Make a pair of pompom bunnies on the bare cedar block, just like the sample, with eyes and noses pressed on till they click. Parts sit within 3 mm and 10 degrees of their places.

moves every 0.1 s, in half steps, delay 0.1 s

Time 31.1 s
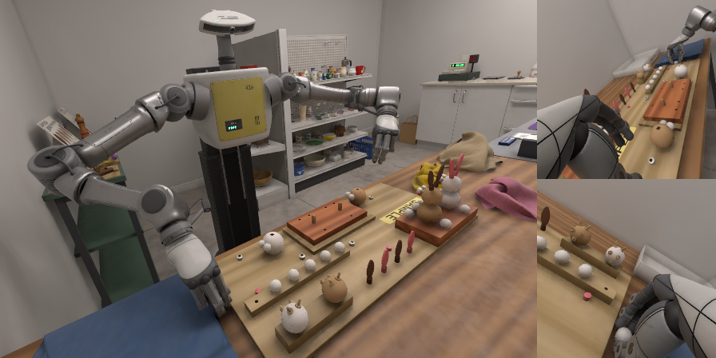C523 R465604345519598493554483418015t516534634i525564636m506567636r489543569e359545402 L583575455479597485516519597044t514479634i526419635m507419635r489457572e601540574

R497468501t500509498i499495498m500494498r500500497
R499464502t500509498r500500497
R499466502t500509498r500501497
R501472503t500510497r500501497
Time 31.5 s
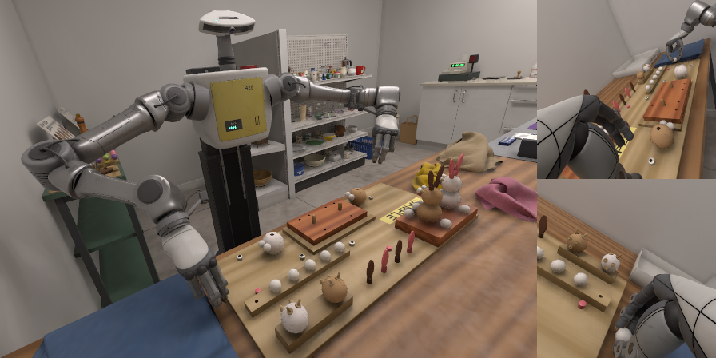C523 R464597345519598493554483418015t516534634i525564635m506566636r489544565e358541402 L583575455479597485516519597044t514479634i526419635m507419635r489457572e600540574

R499482502t500510497r500501497
R499490502t500510497r500501497
Rt500509498
Rt500509498r500501499
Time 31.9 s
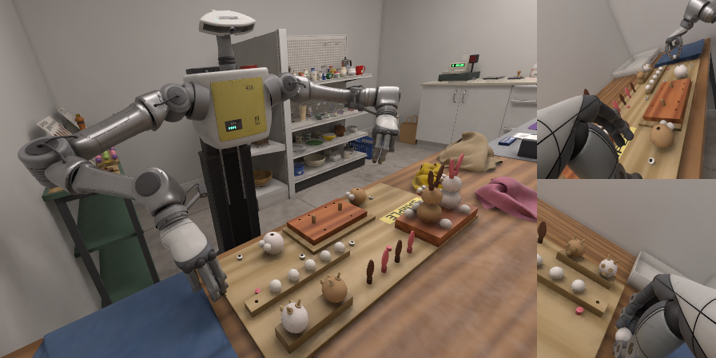C523 R465595345519598493554483418015t516534634i525564635m507567636r489545561e358539401 L583575455479597485516519597044t514479634i526419635m507419635r489457572e600540574

Rt500509498r500502499
R499498502500498500500t499510497i500496499
R501500506500494500500t499510497
R503500509500488500500t499510497
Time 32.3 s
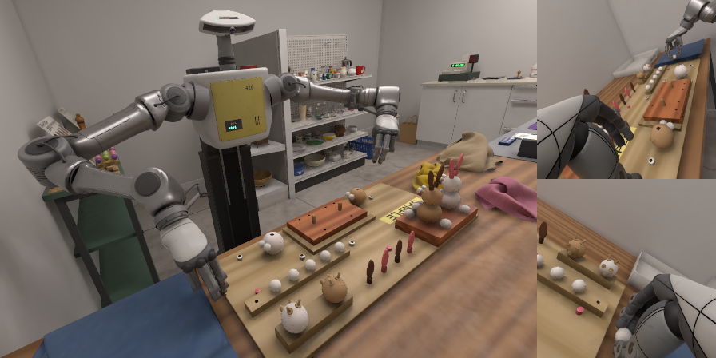C523 R465595345519598493556484419015t516534634i526564635m507567636r489547560e358539401 L583575455479597485516519597044t514479634i526419635m507419635r489457572e601540574

R506500516500480500500t499509498
R509502523501472503500t499509498
R511502527501468503500t499509498
R513502528501464503500t499510497
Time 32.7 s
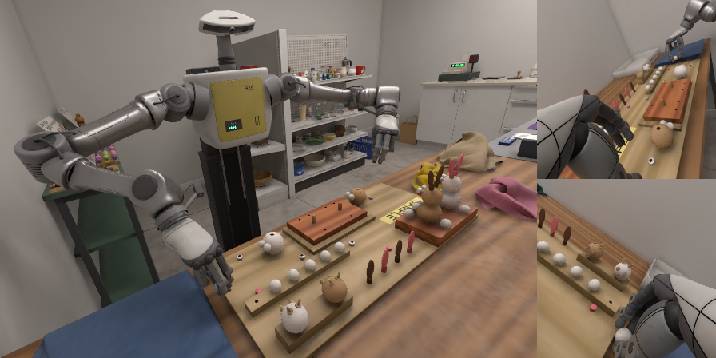C523 R467596349518598497571485431015t516534634i526563635m507567636r489547560e358535400 L583575455479597485516519597044t514479634i526419635m507419635r489457572e601540574

R512504529500464500500t499512496i499495498m500493497
R512504529500464500500t499513496
R510502528502464501500t499514496i498494498m500492497
R513502528502464501500t499514496
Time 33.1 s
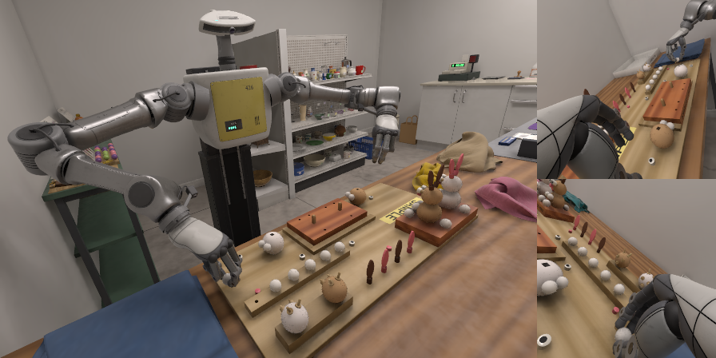C523 R469597355518598501585485449015t516534634i526563635m507567636r489547560e359530399 L583575455479597485516519597044t514479634i526419635m507419635r489457572e601540574

R513504528501464498500t499514496
R511502527501464498500t499513496
R509504526501468498500t499513496
R509506523500472500500t499513496e527474482
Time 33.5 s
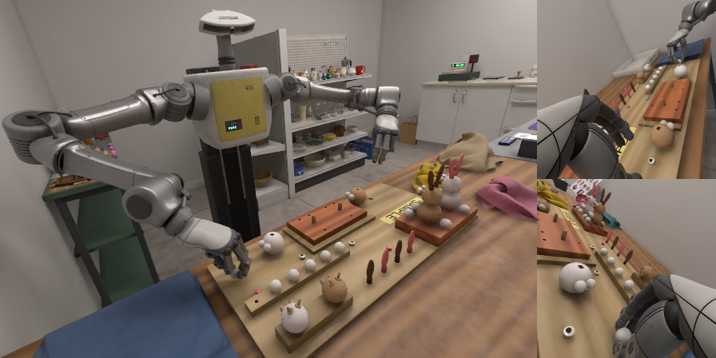C523 R472598360518598506595485473015t516534634i525563635m507566636r489547560e362522395 L583575455479597485516519597044t514479634i526419635m507419635r489457572e601540574

R508508517502480501500t499514496e522486486
R505510511502488501500t499514496
R500512507t498511497i499495499m500493498
R498506503t498509497i500496499m500494497
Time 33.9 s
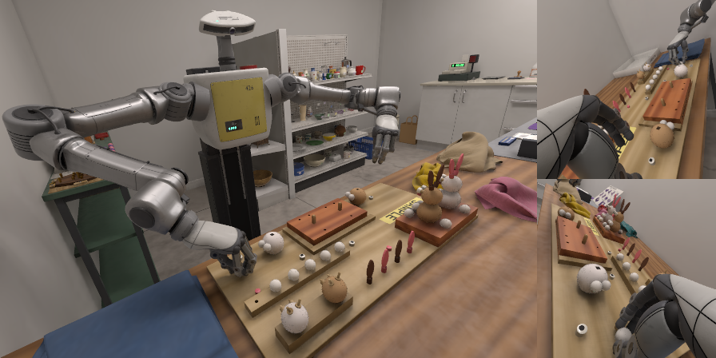C523 R473601363516598509598485486015t516534634i525563635m507567636r489547560e366520393 L583575455479597485516519597044t514479634i526419635m507419635r489457572e601540574

R499502502t498509497m500494497
R499500502t498509497
Rt498510497i499497499
Rt498510497m499495498
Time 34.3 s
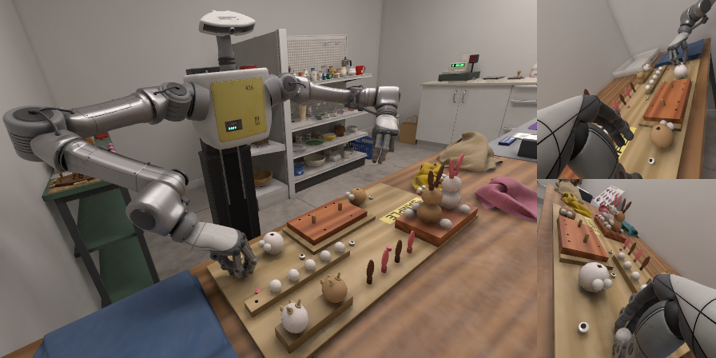C523 R473601363516598509598485486015t516533634i526563635m507566635r489547560e366520393 L583575455479597485516519597044t514479634i526419635m507419635r489457572e601540574

Rt498508498i499498499m500496498
Rt499502500i500499500m500499500
Rt500499500i501500500m501500500
Rm500501500
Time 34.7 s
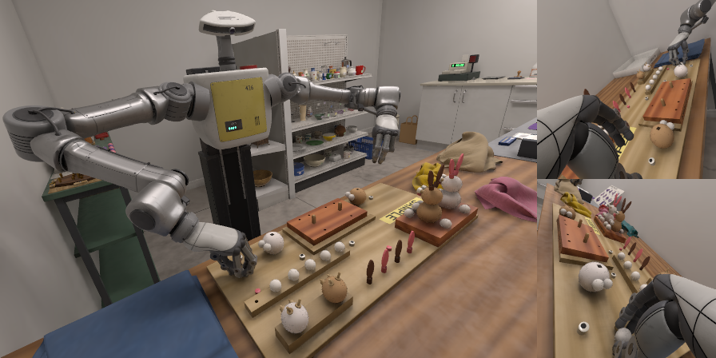C523 R473601363516598509598485486017t516532634i526563635m507567636r489547560e366520393 L583575455479597485516519597044t514479634i526419635m507419635r489457572e601540574

Rt500499500i500501500
Ri499502500m500501500
Rt500497500i500504500m500503500
Rt499494500i500508500m500506500r500499503
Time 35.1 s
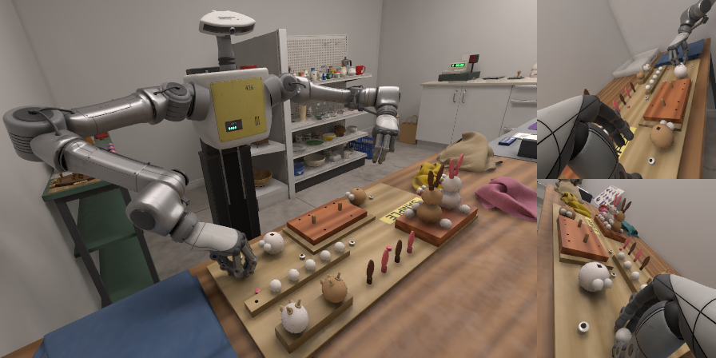C523 R473601363516598509598485486021t515531634i526566635m507569636r489547560e366520393 L583575455479597485516519597044t514479634i526419635m507419635r489457572e601540574

Rt499495500i500508500r500497506
Rt500498500r500497507
Rt500501500r500498507
hold
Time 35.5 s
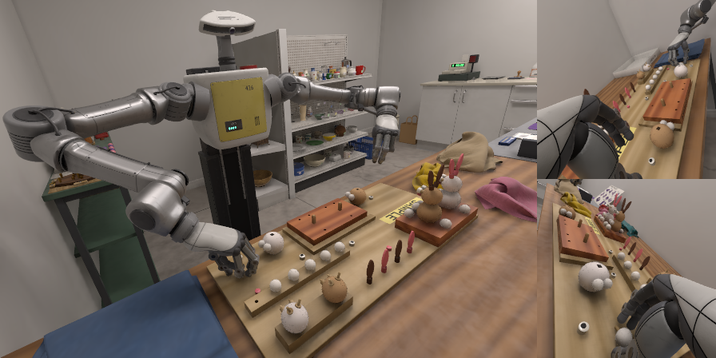C523 R473601363516598509598485486031t515527634i526573635m507574636r489543568e366520393 L583575455479597485516519597044t514479634i526419635m507419635r489457572e601540574

Rr500500503
R499494502
R497488501
R496480499
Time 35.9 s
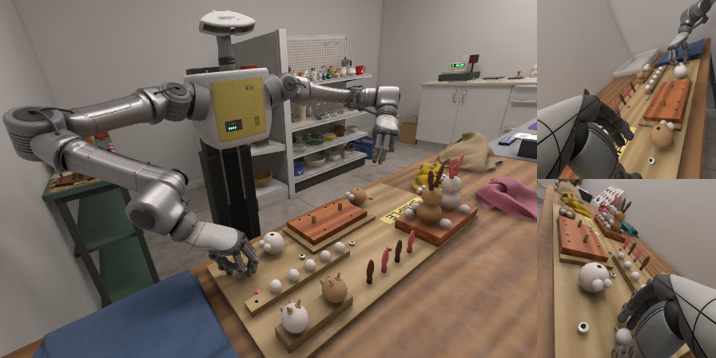C523 R473601363516598509598485486030t515527634i526574635m507574636r489543571e366520393 L583575455479597485516519597044t514479634i526419635m507419635r489457572e601540574

R496474499
R497478501
R497484501
hold
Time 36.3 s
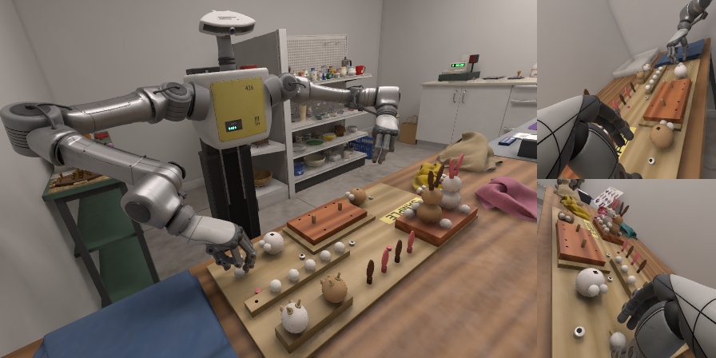C523 R472596363516598509598485486030t515527634i526574635m507574636r489543571e365517394 L583575455479597485516519597044t514479634i526419635m507419635r489457572e601540574

R499496502
hold
hold
R497498501503504499500
R498500499507508497500
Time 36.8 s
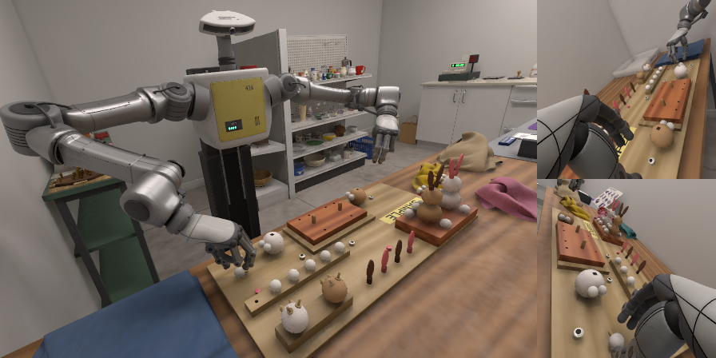C523 R472596363516598509598485485030t515527634i526574635m507574636r489543571e365517394 L583575455479597485516519597044t514479634i526419635m507419635r489457572e601540574

R498500496513512499500
R499500494518516498500
R497500493520518499500
R497502493522520500500
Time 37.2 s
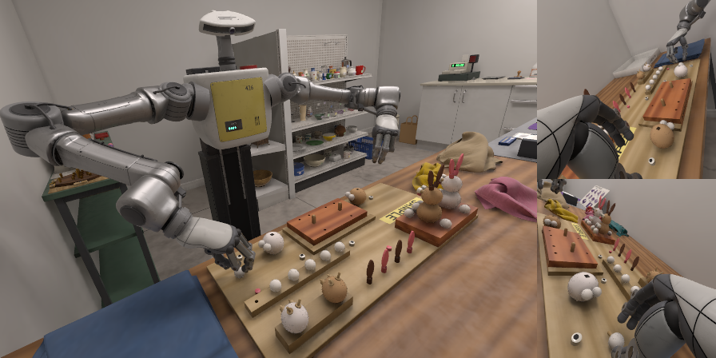C523 R472596362519597518596486474030t515527634i526574635m507574636r489543571e365517394 L583575455479597485516519597044t514479634i526419635m507419635r489457572e601540574

R497502493522520500500
R497502493522520500500
R498500496516514501500
R498500499509508501500
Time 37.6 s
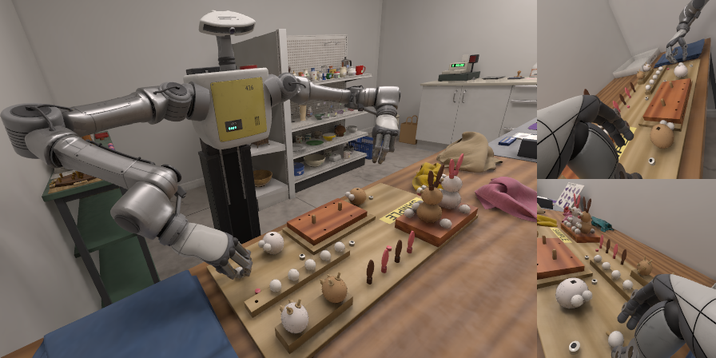C523 R472597361522593530591492459030t515527634i526574635m507574636r489543571e366518393 L583575455479597485516519597044t514479634i526419635m507419635r489457572e601540574

R500498500503504499500
hold
R499498502500500500500
hold
hold
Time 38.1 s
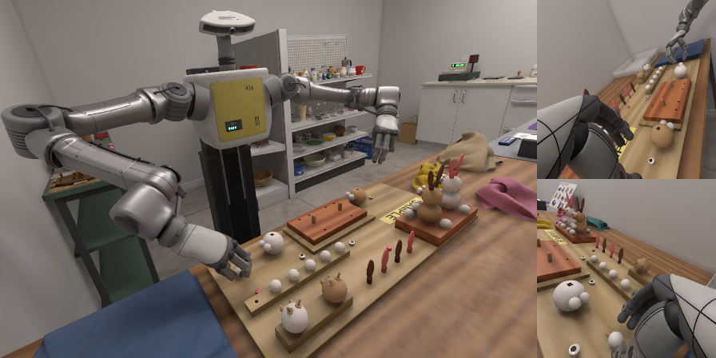C523 R472597361523592532590493456030t515527634i526574635m507574636r489543571e366518393 L583575455479597485516519597044t514479634i526419635m507419635r489457572e601540574

R501502503
R499504504
R501510506
R503512507
R503514507
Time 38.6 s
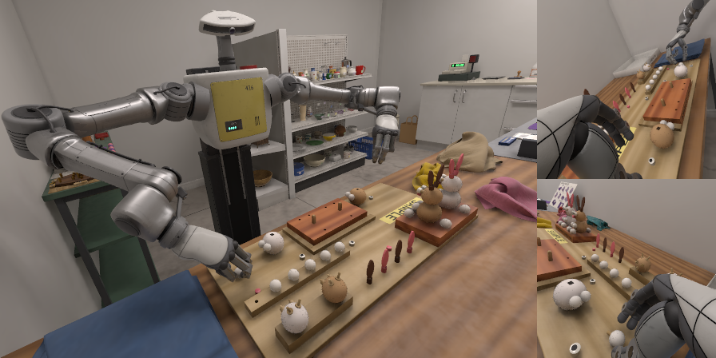C523 R472598361523592532590493456030t515527634i526574635m507574636r489543571e366519393 L583575455479597485516519597044t514479634i526419635m507419635r489457572e601540574

R503514507t500502500i499498500m499497500
R503512507t501505500i499495500m499494500
R501508506m500494500
R499504504501500498500t501504500i500495500m500494500
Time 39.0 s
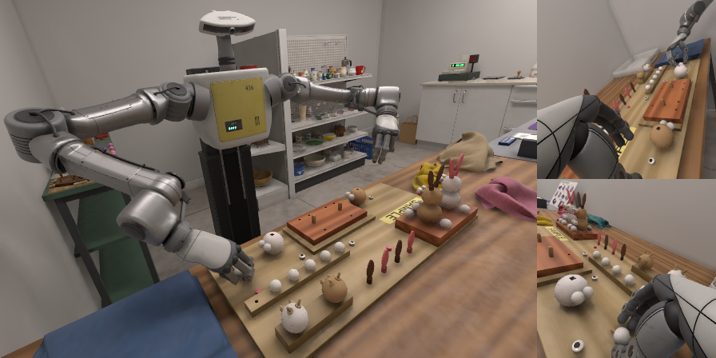C523 R473601362523592532590493456026t515530634i525571635m507571636r489543571e367521392 L583575455479597485516519597044t514479634i526419635m507419635r489457572e601540574

Rt501504500i500495500m500494500
Rt501504500i500495500m500494499
Rt500499500i500499500m500496499
Rt500505498i500498499m500496498
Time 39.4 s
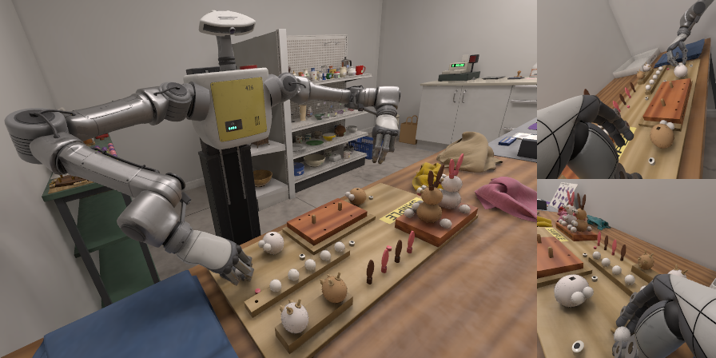C523 R473601362524592532590492456018t516533635i526566636m507567636r489543571e367521393 L583575455479597485516519597044t514479634i526419635m507419635r489457572e601540574

R498502503t501512496i499495498m499494497r500500497
R498496503t502516496i499493498m499492497
R498488503t501514496r500500497
R499478502t501511497m500494498r500500497
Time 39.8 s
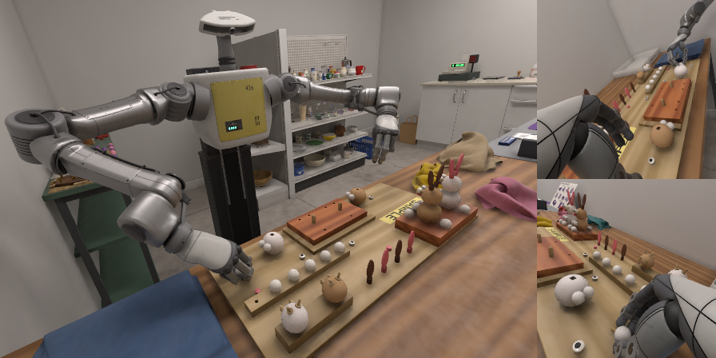C523 R473601362523592532590493456016t516534634i526566635m506566635r489544569e367521393 L583575455479597485516519597044t514479634i526419635m507419635r489457572e601540574

R499470502t500508498i499494498m500496498r500500497e501480498
R501464503499502504500t500508498r500500497
R504462505500504507500t500509497i499495498r500501497
R513464509502506516500t500509498r500501497
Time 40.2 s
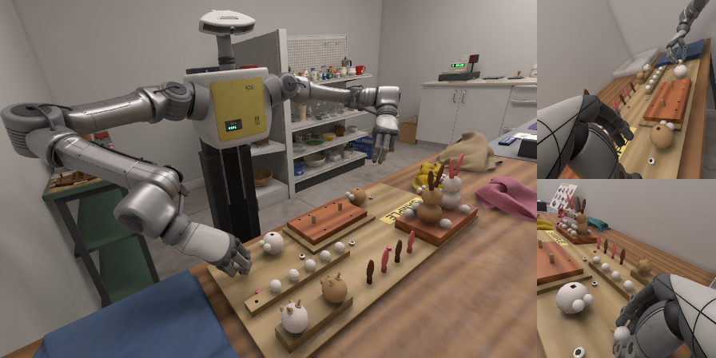C523 R473596362522592532589494456016t516534634i526566635m506566635r489544565e366517393 L583575455479597485516519597044t514479634i526419635m507419635r489457572e600540574

R521466512500510524500t501511497i499495498r500501497
R532470517497512529500t501512496i499494498m500495498r500501498
R542474523496514531500t501514496i498493498m500494498
R553478528497516534500t501513496r500502499
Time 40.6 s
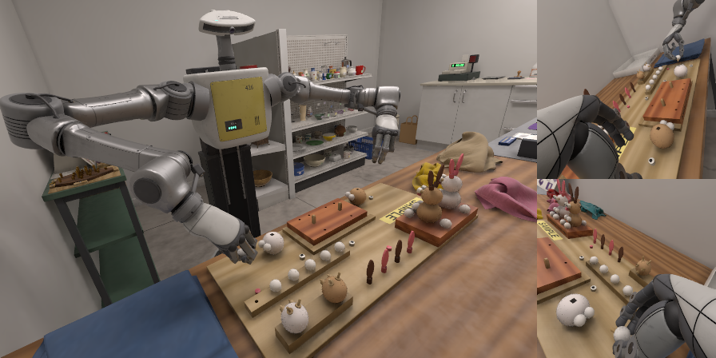C523 R477589365510595531586508450015t516534634i526566635m506566635r489545561e371512390 L583575455479597485516519597044t514479634i526419635m507419635r489457572e601540574

R561484534497516534500t501513496
R568488536492516533500t501513496
R574490540492516533500t500513496e619498466
R578494542492516533500t500513497e633494471
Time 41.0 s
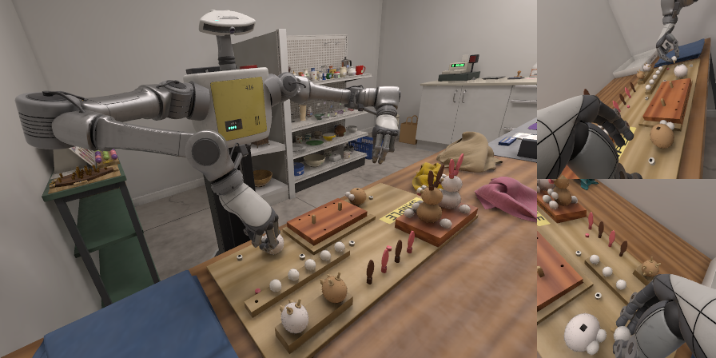C523 R489586371490595528575526439015t516535634i525566635m506566635r489547560e387513383 L583575455479597485516519597044t514479634i526419635m507419635r489457572e601540574

R579498543491514535500t500513497
R578498545489514534500t500513496
R576504544489514534500t500513496
R575504543489514531500t500513496
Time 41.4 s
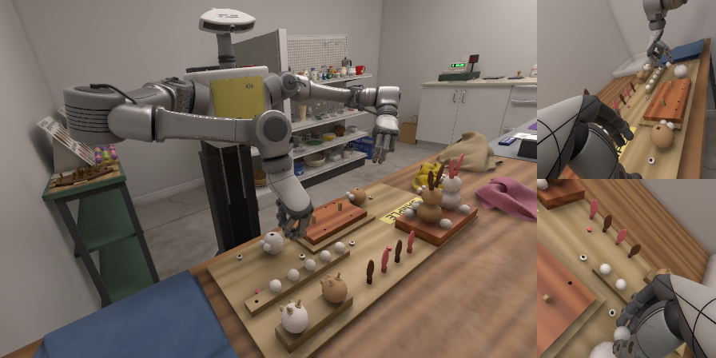C523 R507585380467591524557540428015t516535634i525566635m506566635r489547560e424511379 L583575455479597485516519597044t514479634i526419635m507419635r489457572e600540574

R571506541488514533500t500513496
R564506538488512533500t500513496e643496538 Le502504497
R559508535486512532500t500513496e633500546
R549510528484512530500t500513496e621504552
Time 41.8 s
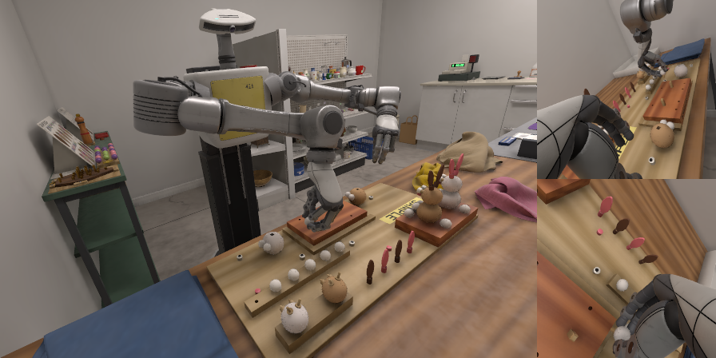C523 R521587388449583521539545419015t516535634i525566635m506566635r489547560e453511387 L583575455479597485516519597044t514479634i526419635m507419635r489457572e600540574

R538512523484510530500t500513496
R525516517487508527500t500513496
R517514511489506519500t500513496e568508543
R506514506492504512500t499511497i499493498m500495499e545500530
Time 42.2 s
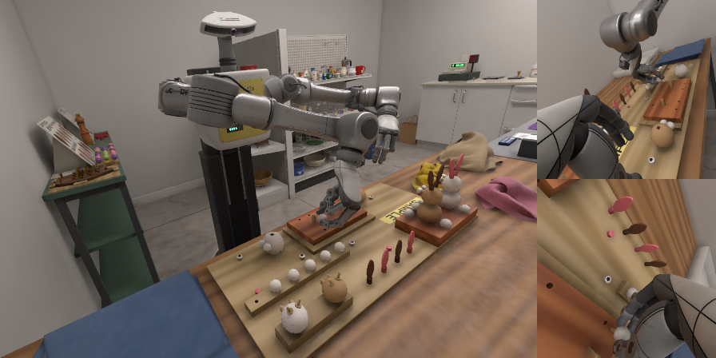C523 R528589392435574518524543413015t516535634i525566635m506566635r489547560e469512395 L583575455479597485516519597044t514479634i526419635m507419635r489457572e601540574

R501510503t499512496m500495498e524494518
Rt499511497
R497500501500500500500t499508497i499494498m500496498
Rt499509497
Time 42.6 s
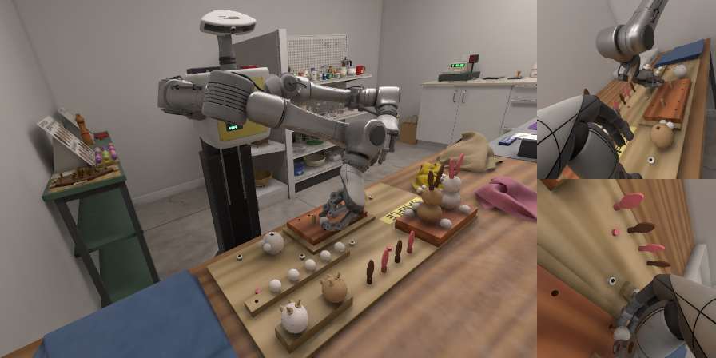C523 R529591392431570517520541411015t516535634i525566635m506566636r489547560e474511399 L583575455479597485516519597044t514479634i526419635m507419635r489457572e601540574

Rt499509497
Rt499510497m500497499
Rt499510497
R496498499t499509497
Rt499509498
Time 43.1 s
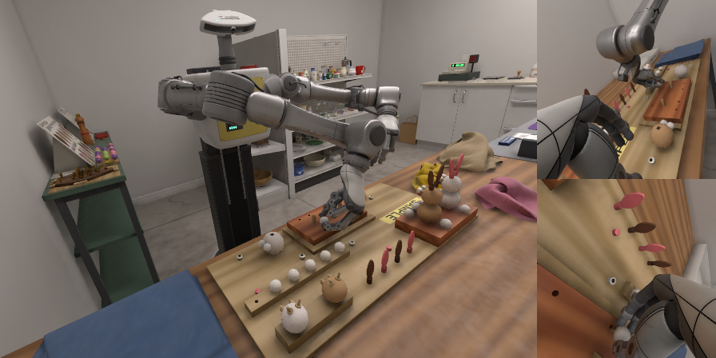C523 R529591392431570517520541411016t516534634i526566635m506566636r489547560e474511399 L583575455479597485516519597044t514479634i526419635m507419635r489457572e601540574

R494498501t499509498
Rt499509498
Rt499510497
Rt498510497
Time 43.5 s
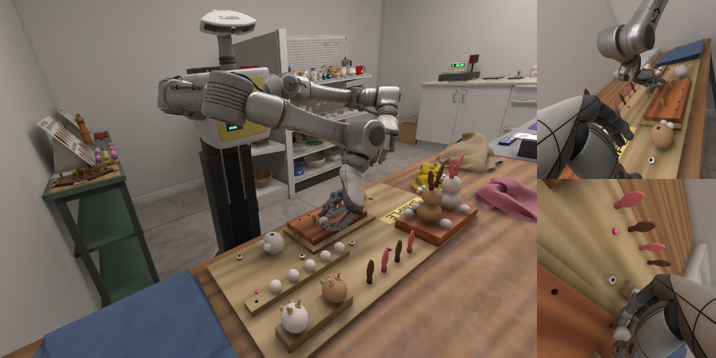C523 R528591392431570517520541411016t516534634i526566635m506566636r489547560e474511399 L583575455479597485516519597044t514479634i526419635m507419635r489457572e601540574

Rt498510497
R497498501498500499500t498509497
Rt498509497
R500498500497500498500t498509497
R500498500496500499500t498509498
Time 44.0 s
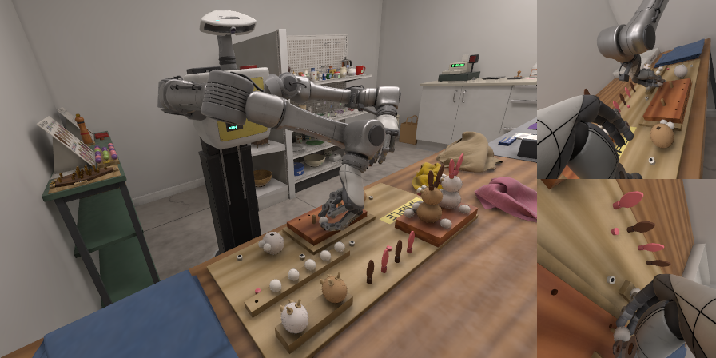C523 R529591392431571516520540411016t516534634i526566635m506566636r489547560e474511398 L583575455479597485516519597044t514479634i526419635m507419635r489457572e601540574

R499498502494500498500t498509498
Rt498510498
R497500501497500498500t498510497
R497502501497500498500t498510497
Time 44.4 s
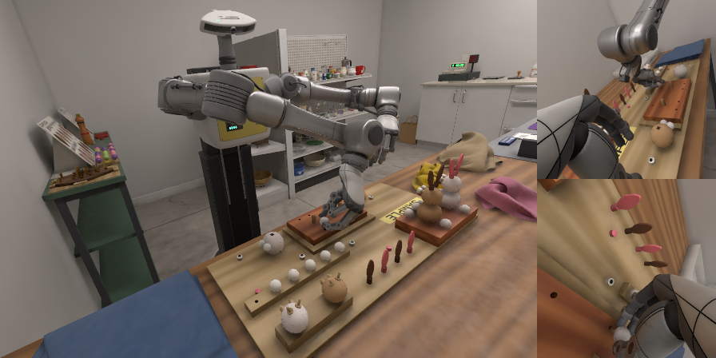C523 R529591392432572514521537409016t516534634i526566635m506566636r489547560e474511399 L583575455479597485516519597044t514479634i526419635m507419635r489457572e601540574

R497504501t498509497
R497504501498500499500t498509497
R499504502t498509497
Rt498510497
